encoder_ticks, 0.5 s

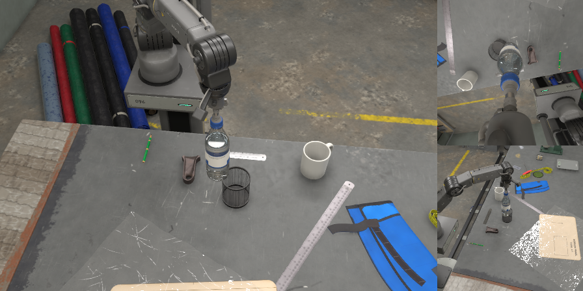R joints -16 33 25 57 -14 92 37, 539 275 328, 0 0 -100, 0 -100 0, 0. Torso joints 493. Base. Camera 1271 387 1104, -64 -9 -76, -13 99 -2
1867,2427,2336,2701,1893,3094,2470,0,493,0,0,2048

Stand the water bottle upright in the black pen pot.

1779,2509,2328,2548,1868,3162,2511,0,493,0,0,2048
